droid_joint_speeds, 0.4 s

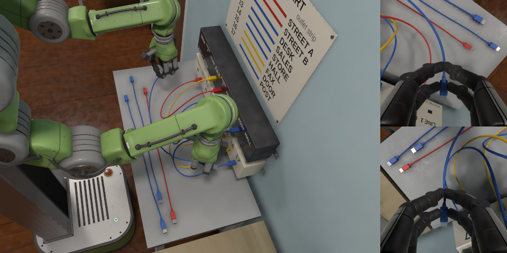R joints 3 -12 43 82 121 147 57, 458 -219 177, 0 0 -100, 49 87 1, 0, tips 19 -4 147, 18 6 146, -18 12 145, -18 -11 145. L joints -6 -34 79 55 43 -123 -14, 438 160 169, 1 0 -100, -46 89 -1, 0, tips 19 5 147, 18 -4 147, -18 -11 146, -18 12 146. Torso joints 802. Base. Camera 254 -530 925, 23 49 -84, 95 -29 10

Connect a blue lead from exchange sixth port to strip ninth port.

[-0.01, 0.12, 0.34, -0.38, -0.14, 0.17, -0.79, 1.00, 0.000, 0.000, 0.000, 0.000, 0.000, 0.000, 0.000, 0.000, 0.000, 0.000, 0.000, 0.000, -0.16, 0.12, 0.04, 0.03, 0.21, -0.34, -0.19, 1.00, 0.000, 0.000, 0.000, 0.000, 0.000, 0.000, 0.000, 0.000, 0.000, 0.000, 0.000, 0.000, 0.005, 0.000, 0.000, 0.000]
